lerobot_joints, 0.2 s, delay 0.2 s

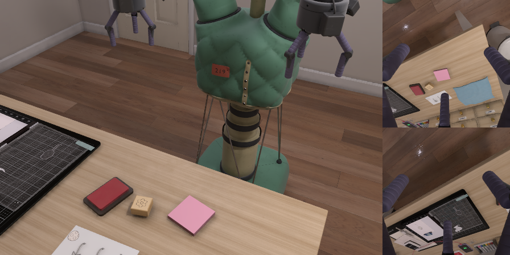R joints -5 5 25 101 -25 54 22, 461 -188 245, 0 1 -100, 2 100 1, 101. L joints 3 13 10 96 -23 62 7, 503 279 291, 0 0 -100, 0 100 0, 102. Torso joints 198. Camera 1169 355 628, -70 -37 -61, -46 89 0
{"right_j1.pos": -5.5, "right_j2.pos": 4.5, "right_j3.pos": 25.1, "right_j4.pos": 100.5, "right_j5.pos": -24.6, "right_j6.pos": 54.0, "right_j7.pos": 21.8, "right_grip.pos": 99, "left_j1.pos": 3.3, "left_j2.pos": 13.0, "left_j3.pos": 9.5, "left_j4.pos": 95.7, "left_j5.pos": -22.7, "left_j6.pos": 62.4, "left_j7.pos": 7.4, "left_grip.pos": 100, "t1.pos": 197.9}

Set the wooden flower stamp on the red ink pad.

{"right_j1.pos": -7.4, "right_j2.pos": 16.2, "right_j3.pos": 26.4, "right_j4.pos": 88.7, "right_j5.pos": -20.3, "right_j6.pos": 45.6, "right_j7.pos": 40.1, "right_grip.pos": 76, "left_j1.pos": 3.3, "left_j2.pos": 13.0, "left_j3.pos": 9.5, "left_j4.pos": 95.8, "left_j5.pos": -22.7, "left_j6.pos": 62.4, "left_j7.pos": 7.4, "left_grip.pos": 100, "t1.pos": 197.9}
